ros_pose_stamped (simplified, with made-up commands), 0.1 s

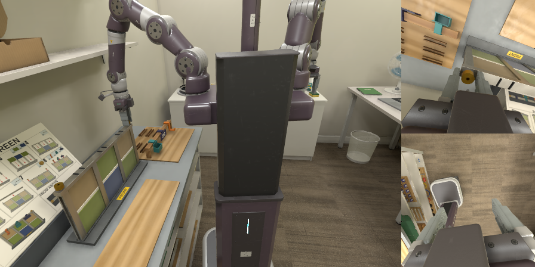R 296 -356 333, 0 0 -100, 0 -100 0, 94. L 179 526 262, 0 0 -100, -100 4 0, 34. Base. Camera -779 144 683, 88 3 -47, 0 -100 -5
right_pose: {position: {x: 0.2963, y: -0.3558, z: 0.3327}, orientation: {x: -1.000, y: 0.000, z: 0.001, w: 0.001}}
right_gripper: {position: 0.0940}
left_pose: {position: {x: 0.1789, y: 0.5264, z: 0.2622}, orientation: {x: 0.694, y: -0.720, z: 0.001, w: 0.000}}
left_gripper: {position: 0.0341}
base: {forward: 0.0000, left: 0.0000, turn_left: 0.000}

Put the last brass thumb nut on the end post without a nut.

right_pose: {position: {x: 0.2963, y: -0.3549, z: 0.3330}, orientation: {x: -1.000, y: 0.000, z: 0.001, w: 0.001}}
left_pose: {position: {x: 0.1787, y: 0.5269, z: 0.2607}, orientation: {x: 0.695, y: -0.719, z: 0.001, w: 0.001}}
left_gripper: {position: 0.0357}
base: {forward: -0.0002, left: 0.0000, turn_left: 0.000}
